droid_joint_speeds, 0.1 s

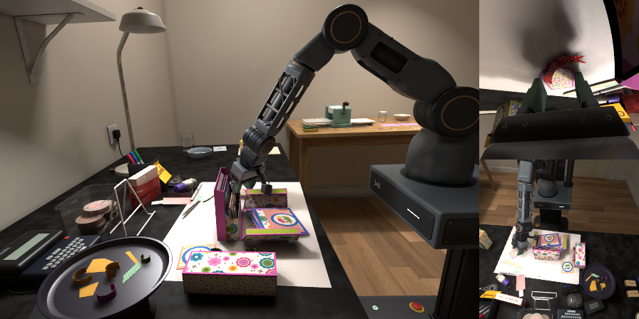R joints 10 46 103 -59 18 -89, 565 -142 19, 31 -32 -89, 73 69 0, 50. Torso joints 449. Camera 531 654 352, 4 -96 -28, -100 -3 -4

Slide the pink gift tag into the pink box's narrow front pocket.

[0.00, -0.11, 0.04, 0.17, 0.03, -0.18, 0.55, 0.000]
